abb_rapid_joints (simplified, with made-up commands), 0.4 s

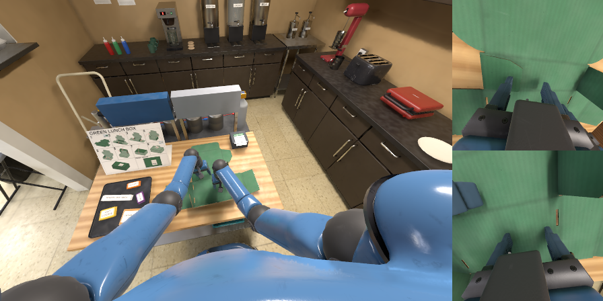R joints -20 17 67 0 -84 18, 505 -60 15, 0 0 -100, 3 -100 0, 69. L joints -15 35 40 12 -72 12, 594 33 30, 0 -20 -98, 0 -98 20, 61. Torso joints 798. Base. Camera 99 -15 897, 60 -12 -79, -19 -98 0
T_ROB_R: MoveAbsJ [-20.2,17.2,66.9,-0.1,-84.0,18.5], v10, fine, tool0;
T_ROB_R: g_MoveTo 69.5;
T_ROB_L: MoveAbsJ [-14.9,34.7,40.4,11.9,-72.5,11.8], v10, fine, tool0;
T_ROB_L: g_MoveTo 61.0;
Set_torso [798.0];
Set_base [0.0,0.0,0.0];

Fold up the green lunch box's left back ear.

T_ROB_R: MoveAbsJ [-20.1,17.8,63.6,0.1,-81.7,18.3], v40, fine, tool0;
T_ROB_R: g_MoveTo 69.6;
T_ROB_L: MoveAbsJ [-14.5,35.4,48.2,12.0,-84.3,-2.6], v150, fine, tool0;
T_ROB_L: g_MoveTo 94.0;
Set_torso [796.8];
Set_base [0.0,0.1,0.0];
